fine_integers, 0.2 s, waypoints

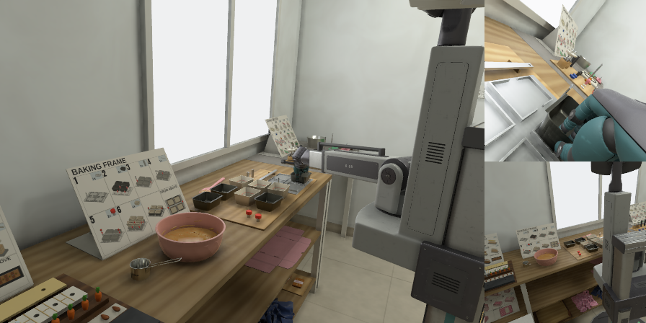R 662 -308 47, 15 -24 -96, 46 -84 28, 0, tips 13 42 122, 23 59 122, 3 53 122, -8 29 64, -17 31 56. Base. Camera -259 1168 570, 65 -72 -25, -74 -68 4
66235,-30823,4689,27764,7101,1246,0,1329,4229,12201,2273,5853,12205,298,5314,12240,-767,2900,6401,-1694,3112,5648,0,0,0

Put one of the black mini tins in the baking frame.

66178,-30810,4857,27754,7097,1243,0,1383,4170,12203,2274,5952,12205,312,5317,12241,-768,2900,6400,-1638,3110,5724,-4,-5,2
